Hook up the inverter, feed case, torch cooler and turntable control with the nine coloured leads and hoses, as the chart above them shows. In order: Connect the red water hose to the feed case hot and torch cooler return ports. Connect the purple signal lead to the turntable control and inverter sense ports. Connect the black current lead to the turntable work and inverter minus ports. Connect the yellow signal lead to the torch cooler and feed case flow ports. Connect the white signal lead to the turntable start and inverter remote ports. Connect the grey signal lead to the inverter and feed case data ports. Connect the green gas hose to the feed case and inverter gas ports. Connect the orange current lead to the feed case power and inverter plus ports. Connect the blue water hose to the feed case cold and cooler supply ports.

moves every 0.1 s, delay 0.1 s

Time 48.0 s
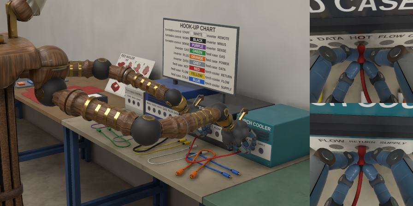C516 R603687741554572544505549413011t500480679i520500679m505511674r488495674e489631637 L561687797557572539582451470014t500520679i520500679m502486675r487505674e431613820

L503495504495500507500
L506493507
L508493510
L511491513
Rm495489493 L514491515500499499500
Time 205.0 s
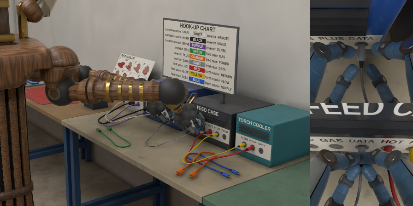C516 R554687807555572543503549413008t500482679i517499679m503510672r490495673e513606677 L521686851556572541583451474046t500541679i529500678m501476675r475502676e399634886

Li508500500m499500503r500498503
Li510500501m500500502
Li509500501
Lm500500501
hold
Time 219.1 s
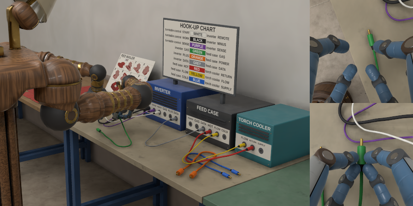C516 R455682853477577559586545475012t500480679i520500679m505512674r489496674e484618707 L425678834485588544548467581047t500542679i542500679m500475679r475500679e336597824

R528490505503508501500 L515515507500495499500
R514495502502505500500 L506510503500498499500
R504497500 L501503500
hold
L500499498501500500500
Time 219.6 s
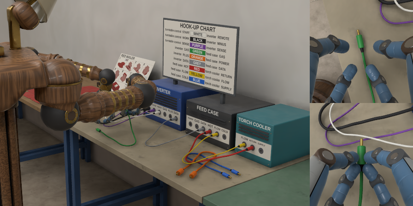C516 R463680855481575563583547470012t500480679i520500679m505512674r489496674e485617706 L429683837483588544544467584047t500542679i542500679m500475679r475500679e341600825

hold
hold
L495510510499497500500
L492523521499494499500
L493532520499495499500
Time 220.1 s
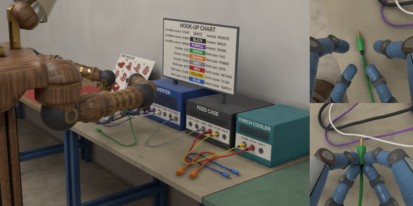C516 R463680855481575563583547470012t500480679i520500679m505512674r489496674e485617706 L428688841481589542540468586047t500542679i542500679m500475679r475500679e340603825

L496533512499497499500
L498528504
L499520500
L500509498
L499505499m497496502r496498502
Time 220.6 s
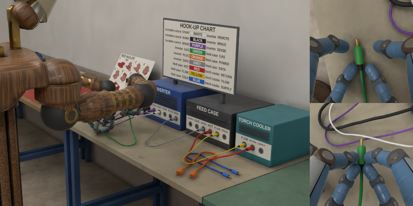C516 R463679855481575563583547470012t500480679i520500679m505512674r489496674e485617706 L427700844481589541537468587044t500542679i542500679m503479677r479502677e340610826

Lm494492504r492495504
Lm491488505r489493505
Lt500487500i493500501m493508499r508494499
L499504499m495511496r511496496
Lt500486499i493500501m496511496
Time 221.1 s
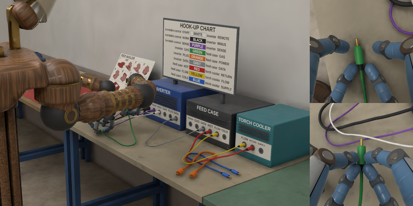C516 R463680855481575563583547470012t500480679i520500679m505512674r489496674e485618706 L427701844481589541537468587029t500533680i538500680m500484676r484500676e340611825

Lt500492499i492500501m498502500r502498500
Li491500500m496499502r499496502
Li490500499m496498502
Lr498496502
Lm497499502r498497502
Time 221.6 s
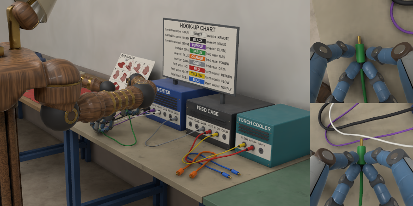C516 R463680855481575563583547470012t500480679i520500679m505512674r489496674e485618706 L427701844481589541537468587020t500525679i526500679m502485676r485502676e340611826

Lr497498502
Lm498499502r496498502
Lm498498502r496498502
Lm499497502r496498503
Lm500496503r496499504
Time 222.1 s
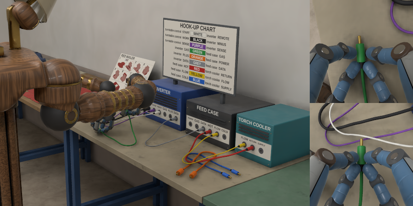C516 R463680855481575563583547470012t500480679i520500679m505512674r489496674e485618706 L427701844481589541537468587019t500525679i525500679m502486677r485502676e340611826

Lt500495500i495500500m497510497r507496499
Lm496515491r515496491
hold
Lm495512491r511494491
Li498500499m493509494r508492494
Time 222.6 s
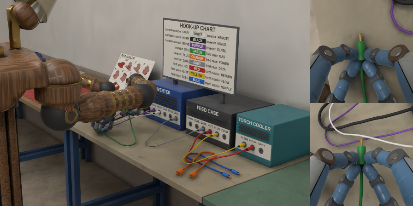C516 R463680855481575563583547470012t500480679i520500679m505512674r489496674e485618706 L427701845481589541537468587011t500520679i521500679m505490675r489505674e340611826

Li497500499m493508495
Lt500498500i496500498
hold
Lt500497500i496501498
hold
hold
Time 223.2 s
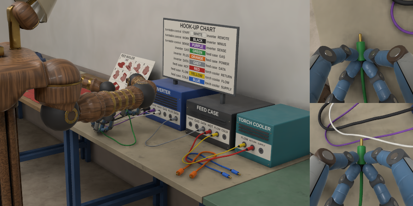C516 R463680855481575563583547470012t500480679i520500679m505512674r489496674e485617706 L427701845481589541537468587011t500519679i520500679m504489675r488505675e340611826

hold
Lt500505500i500501500m495515490r515494490
Lt500507499
Lt500509499
Lt500504500i499501500m493512492r512492492
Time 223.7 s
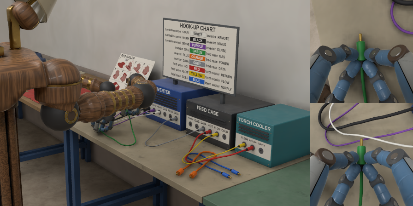C516 R463680855481575563583547470012t500480679i520500679m505512674r489496674e485617706 L427701845481589541537468587014t500524679i521501679m505491674r490506674e340611826

Lt500498501i498500500
Lt500495501i497499499
hold
hold
hold
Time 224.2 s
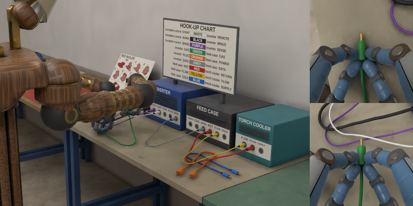C516 R463680855481575563583547470012t500480679i520500679m505512674r489496674e485617706 L427701845481589541537468587012t500523680i520500679m505491674r490506673e340611826

R499493498 L500491498
R499486498 L500482497
R500479498500501500500 L501471496
R500475497 L501464495
R501469496500503500500 L501455496
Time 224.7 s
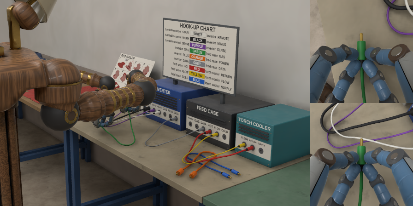C516 R463672855481575563583547469012t500480679i520500679m505512674r489496674e486613706 L427690844481589541537468587012t500523680i520500679m505491674r490506673e339604825

R503466495500505500500 L501449496
R506471493500509500500 L501446497500501501500
R508482491500512500500 L501448500500503501500
R509490491500514500500 L501458504501508501500e494483497
R508493491500514500500 L501471508501513500500e489490497
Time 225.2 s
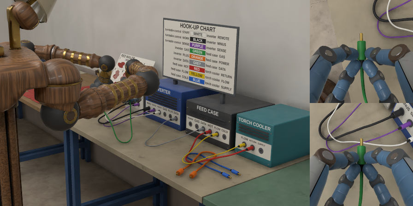C516 R467660852493575566576547454012t500480679i520500679m505512674r489496674e490601703 L428664844483589543543468584012t500523680i520500679m505491674r490506673e336590823

R508494490500514499500 L501483511501516500500
R507495489500514499500 L502491511501518500500
R507494490500514500500 L503494511501518500500
R506494490500514500500 L504494511502518500500
R506495489500514500500 L505494512502518500500
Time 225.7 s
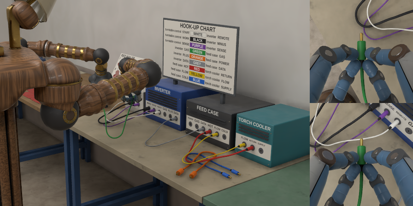C516 R472658847511575565561547436012t500480679i520500679m505512674r489496674e491593700 L430659851498588547568467566012t500523680i520500679m505491674r490506673e328587822

R504494489500514500500 L505494512501519500500
R504494490500514499500 L506494513501518499500
R503495490500514499500 L507494513502518499500
R503495490500515500500 L507494513502518499500
R503495489500515500500 L508494513501518499500
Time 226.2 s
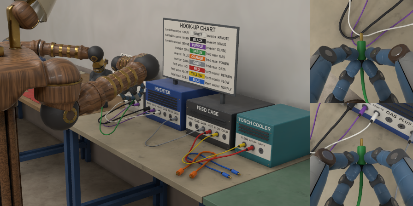C516 R475656842528574561542548422012t500480679i520500679m505512674r489496674e488587701 L434656859514587548586465538012t500523680i520500679m505491674r490506673e320588820

R502494490500514499500 L509494513501518499500
R501494490499514499500 L510494513501518499500
R500495490499515500500 L511494514501518498500
R500495491500515500500 L512494513501518498500
R499495491500514499500 L513494513501518499500
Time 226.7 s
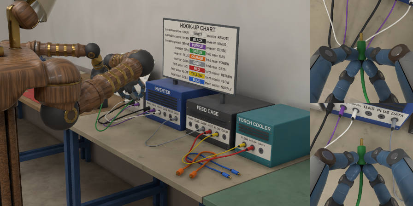C516 R476653838543574551519548414012t500480679i520500679m505512674r489496674e483584705 L441653866531586541593464506012t500523680i520500679m505491674r490506673e316592820

R499495491500514499500 L513494513501518499500
R498494492500514500500 L514494512501518498500
R499494493500513500500 L513494511501516498500
L508496506501509499500
R500499497 L502498501501503499500
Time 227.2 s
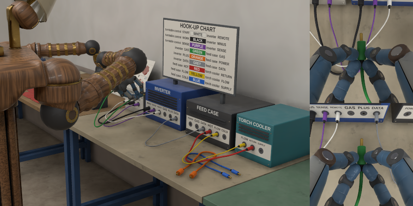C516 R476651834554574540500548412012t500480679i520500679m505512674r489496674e476583709 L448651873542585531590463479012t500523680i520500679m505491674r490506673e318596821

R500499497499501499500
hold
R498499499500500500500 L500498498
hold
hold
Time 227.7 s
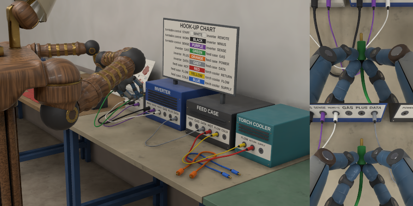C516 R476651834554574539500547412012t500480679i520500679m505512674r489496674e475583709 L448651873543584532590462479012t500523680i520500679m505491674r490506673e317596821

R501498498
L500498497
R500499498
hold
hold
hold
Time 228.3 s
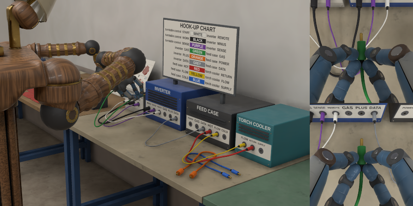C516 R476651834554574539500547412012t500480679i520500679m505512674r489496674e476583709 L448651872543584532590462479012t500523680i520500679m505491674r490506673e317596821

hold
R516499491 L515499491500500501500
R533499483501500501500 L530499484
R545500478 L540500480
R546501477 L542501480
R544502478 L541502480
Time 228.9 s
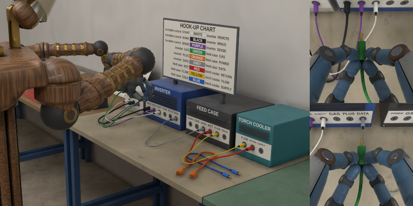C516 R493652826554574540499548412012t500480679i520500679m505512674r489496674e488581700 L464652865542585531590463479012t500523680i520500679m505491674r490506673e331595823

R543502478499500501500 L540502481
R544504479 L540503482
R544506479499500501500 L541506483
R545510480499500502500 L542510486
R544513481499500502500 L540515490
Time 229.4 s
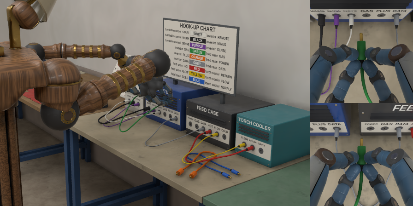C516 R517656815552576539499546411012t500480679i520500679m505512674r489496674e502582687 L486656857542585531591463479012t500523680i520500679m505491674r490506673e353595825

R540521485498500503500 L530524500
R534529490497500504500 L518532511
R528536495497500504500 L510536518
R524539499497500503500 L507538519
R519539501498500503500 L506535515
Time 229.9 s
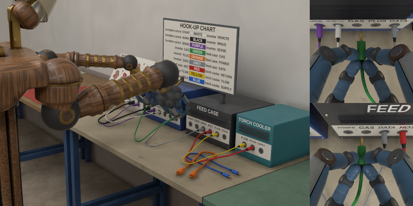C516 R535673811547581535496541409012t500480679i520500679m505512674r489496674e507593684 L498673862542585531591463479012t500523680i520500679m505491674r490506673e364606825

R515536502 L506531511
R511528502500499500500 L506524508
R506520502 L505517505
R502510501 L501509502
hold
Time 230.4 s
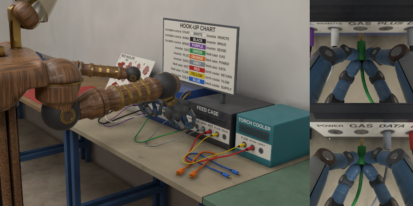C516 R541688813545583534496540408012t500480679i520500679m505512674r489496674e506603687 L501686867542585531590463479012t500523680i520500679m505491674r490506673e369613824

hold
hold
hold
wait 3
L499498499
hold
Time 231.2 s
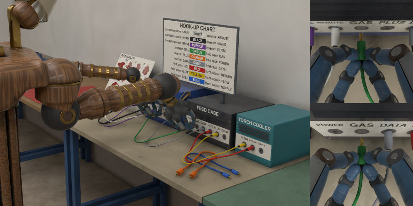C516 R541688813545582534496540409012t500480679i520500679m505512674r489496674e506603687 L500686867542585532590463479012t500523680i520500679m505491674r490506673e368613824

hold
hold
R503498502 L502502499
R507497504500501500500 L503504500
R506498504 L504504501
R503498502 L505502501
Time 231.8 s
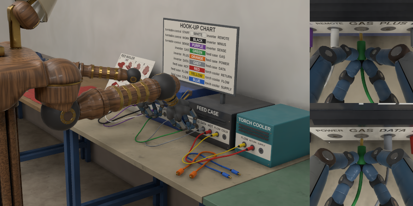C516 R543687815546583533495540408012t500480679i520500679m505512674r489496674e504604689 L502688868542585531590463479012t500523680i520500679m505491674r490506673e370614824

R502498501 L504499500
R503498500 L503498500
R502499499500499500500 L502498501
R502499499 L502498501
L502497502499502501500
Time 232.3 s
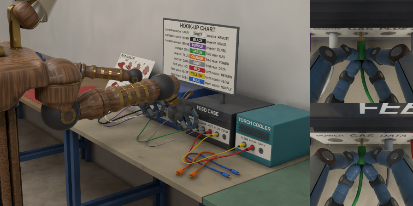C516 R544687816545583534495540408012t500480679i520500679m505512674r489496674e504605689 L503688869542585531590463479012t500523680i520500679m505491674r490506673e372615823

L501497501498503502500
L501497500
hold
hold
L500499499
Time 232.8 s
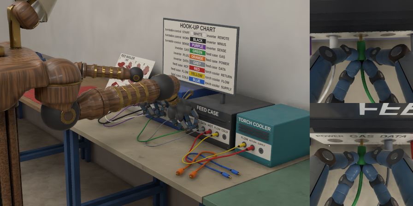C516 R544687816545583534495540408012t500480679i520500679m504512674r489496674e504605690 L504687869541586529591464477012t500522680i520500679m505491674r490506673e373614823

hold
R503498501 L502499501
R506498503 L505498503501500499500
R510496505 L509496506
R512495506 L512495508
R515493508501499499500 L514493510t500499500i500501500
R518493509i501501501 L515493511m496515490r516496490
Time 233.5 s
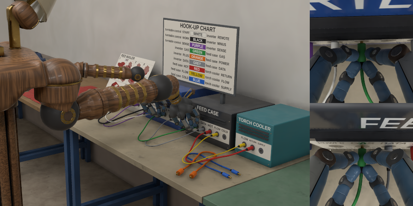C516 R547685818544583533496539408017t500480679i519499678m500517676r485500675e501607693 L506686872542586529590464477015t500522680i519500679m502488675r487503675e378615822

R516495507 L512495508
R510498504502501498500 L508498505502500498500m500517490r518498490
R503502499504501495500 L500503501507500492500i501500500r519499489
R497506494506500492500i501499500 L493507495510500487500i502500500
R494507493508500490500i500499500 L491507493510500486500
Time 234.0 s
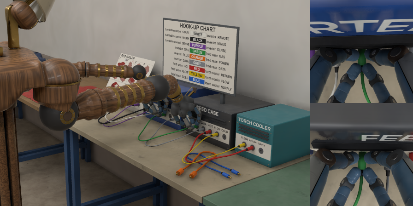C516 R548685818547581535497542409019t500480679i520501679m498518677r484502676e503606691 L507686873546582533588460475016t500521680i519500679m499486676r484501676e372616823

R494505493508500491500e508492491 L493504493508500488500
R497501495505500494500e502495497 L497501494
R499499497e499502501 L499499496502501497500
Li499500500
L499498498
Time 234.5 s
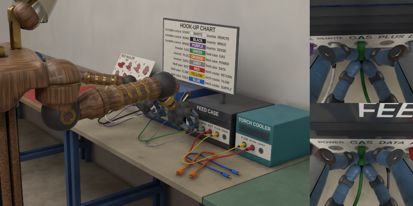C516 R547687817555572542502549413013t500480679i520500679m503513674r488496674e506603688 L506687871557572540582451471012t500521680i521500679m505491674r490505673e364620825

hold
Lr510492493
Lt500510499i507500500m500493501r493500501
hold
Lt500511499i507500500r493500501
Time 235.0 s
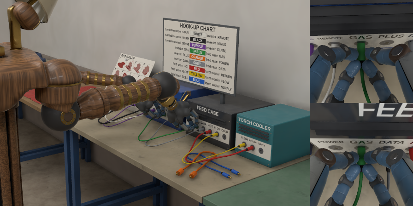C516 R547687817555572542502549413012t500480679i520500679m504512674r488496674e505603687 L506687871557572540582451471021t500528679i524500679m505488674r487505673e363620825

Lt500514500i507500499m500493500r493500500
Li507500499m498493500r492498500
Li507500499m496490502r488496503
Li510500500m496490504r491496505
Li510500501m497493504r495497504
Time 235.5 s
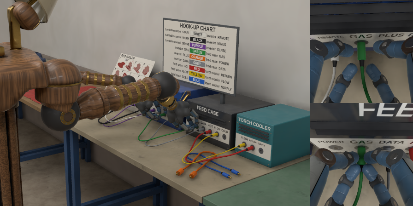C516 R547687817556572542502549413012t500480679i520500679m504512674r489496674e505603687 L505687871557572540582451471047t500542679i534500678m502476676r474502676e363620825

Lr498498503
hold
hold
Rt500490498i507500500m500507500r493500500
Lm500501500
Rt500490498i507500500m500507500r493500500
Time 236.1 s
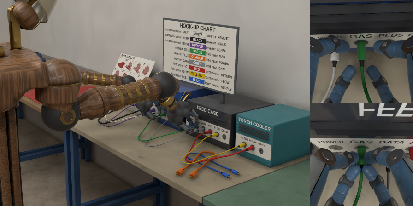C516 R547687817556572542502549413018t500476678i522500679m504514674r487496673e505603687 L505687871557572540582451471051t500542679i541500679m500472679r472500679e363620825

Rt500484501i507500500m499507500r493501500
Ri507500500m498509501r490502502
Ri507500499m497509503r490503504
Ri507500499m497506504r493503504
Ri509500500m498502503r497502503
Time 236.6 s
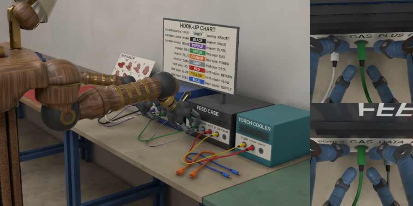C516 R546687817556572542502549413048t500458679i532500678m502526675r474498676e505603687 L505687871557572540582451471050t500542679i541500679m500473678r472500679e363620825

Ri509500501m499501503r500501502
hold
hold
hold
hold
R499498498
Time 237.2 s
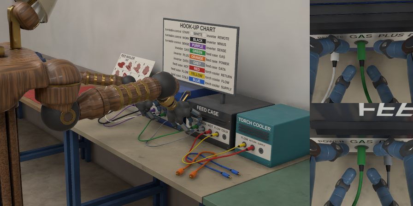C516 R546687817556572542502549413050t500457679i542500679m500527679r473500679e505603687 L505687871557572540582451471050t500542679i541500679m500473678r472500679e363620825

hold
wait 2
R498491496 L499491496500499500500
R497483492 L498482492
R498476483500500501500 L498475483
R500474473 L500473474499500501500
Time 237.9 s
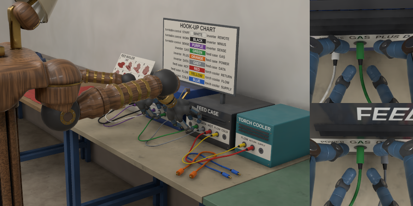C516 R545681813555572542502549413050t500457679i542500679m500527679r473500679e508598684 L505681868557572540582451472050t500542679i542500679m500473678r472500679e362617825

R502475464 L502474465
R504479457 L504477457
R505483453499500501500 L505483453500499501500
R506486451 L507486452
R507490451 L508489451
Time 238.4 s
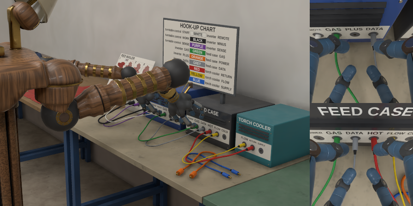C516 R547670791555572542502549413050t500457679i542500679m500527679r473500679e518584663 L507670845556573540583451473050t500542679i542500679m500473678r472500679e364611825

R507492450499501501500 L508491451499500501500
R507494450e510484462 L507493451
R507495450499500502500 L508493450499499501500
R508496450 L508494450
R508497450499501501500e512506455 L509496450
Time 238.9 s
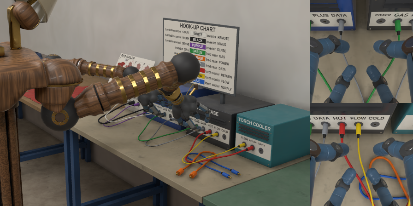C516 R551667764554573541501549413050t500457679i542500679m500527679r473500679e524575639 L511667819555574540584452474050t500542679i542500679m500473678r472500679e373609823

R507497453499501501500e511511456 L508497454500500501500
R507499458e506504462 L507498459
R504499475e501498481 L504498475
R501499492e500500496
Re501503502 L499499501499499500500
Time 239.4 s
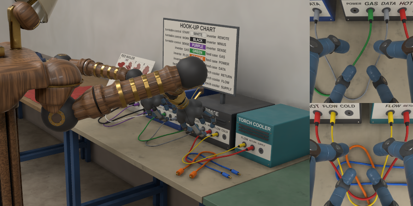C516 R554666748554574541500548412050t500457679i542500679m500527679r473500679e526576622 L514666802554574540584453474050t500542679i542500679m500473678r472500679e383608821

L499500501
R499499499
hold
hold
B503502500
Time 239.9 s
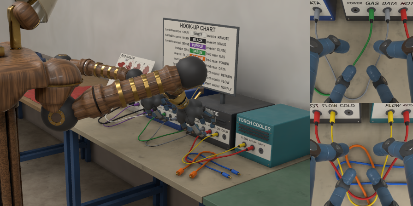C516 R554667748554574540500548412050t500457679i542500679m500527679r473500679e526576622 L514666802554574540584452475050t500542679i542500679m500473678r472500679e383608821

B510509501
B519518501
R499501503499500500500 B527526502
B533531502
B536533502
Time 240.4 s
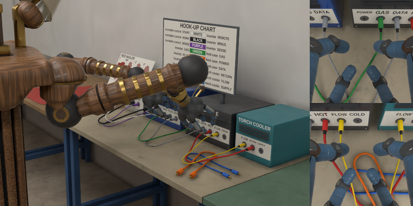C516 R556667764553574540500547412050t500457679i542500679m500527679r473500679e529577639 L516666818553574540585453476050t500542679i542500679m500473678r472500679e385608836

R499498499 B535532502
B531528502
B524522502
B515514501
hold
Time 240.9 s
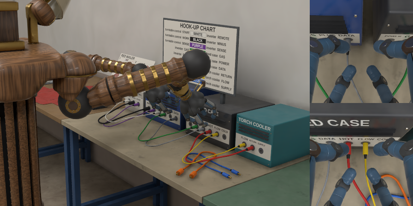C516 R560667785553575540501547412050t500457679i542500679m500527679r473500679e534576659 L519667839553575540585452476050t500542679i542500679m500473678r472500679e388608856

hold
hold
hold
hold
hold
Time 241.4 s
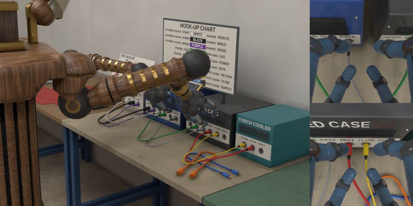C516 R560667784553574540501547412050t500457679i542500679m500527679r473500679e534576659 L519666838553574540585453476050t500542679i542500679m500473678r472500679e388608856

hold
hold
hold
hold
R498500495500505500500 L498500493500507500500
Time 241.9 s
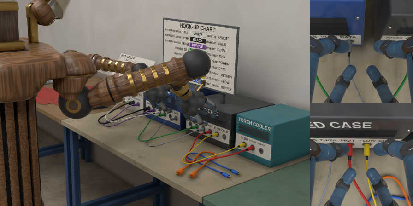C516 R560666785553574540501547412050t500457679i542500679m500527679r473500679e534576659 L519666839553574540585452476050t500542679i542500679m500473678r472500679e388608856

R497500490500511500500 L497500486501514500500
R495499488499513501500 L496500484501515500500
R495499487499513501500 L496499483500515500500
R496500486499514501500 L496500483499517500500
R497501485499515501500 L497500482499518500500
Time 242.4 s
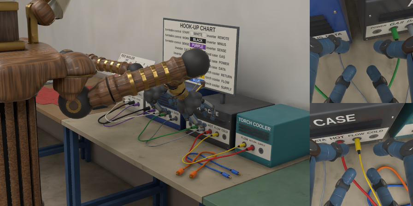C516 R558667778560576527480547414050t500457679i542500679m500527679r473500679e533576663 L518667830562574525575453453050t500542679i542500679m500473678r472500679e381608858

R497500484499516501500 L497500482499518501500
R496500483499517501500 L496500481499519501500
R496500483499517501500 L496500480499519500500
R497500483499517501500 L496501481500519500500
R497500483499517501500 L497501482500519500500
